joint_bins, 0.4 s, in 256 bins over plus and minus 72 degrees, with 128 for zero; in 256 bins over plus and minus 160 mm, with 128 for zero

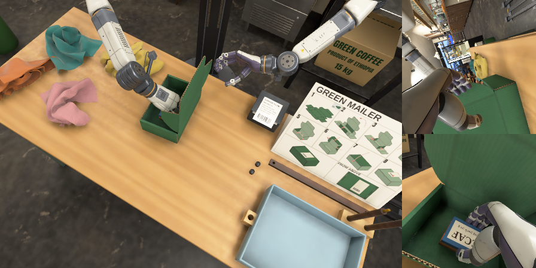R joints 66 34 -87 67 115 -55 -53, 573 -124 49, -22 8 -97, 29 96 1, 53, tips 15 12 124, 21 79 126, 4 80 125, -12 80 121, -28 76 109. L joints 85 47 -121 98 0 39 -13, 483 52 148, 49 -76 -43, 84 54 -1, 56, tips 15 -11 125, 21 -82 126, 4 -82 125, -12 -82 122, -27 -85 109. Torso joints 753. Base. Camera 1080 -24 884, -43 2 -90, -10 99 7

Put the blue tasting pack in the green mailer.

128 128 128 128 128 128 128 101 129 128 128 128 128 128 128 128 128 128 128 128 128 128 128 128 124 129 138 128 110 130 149 128 128 128 128 128 128 128 128 128 128 128 128 128 128 128 128 128 128 128
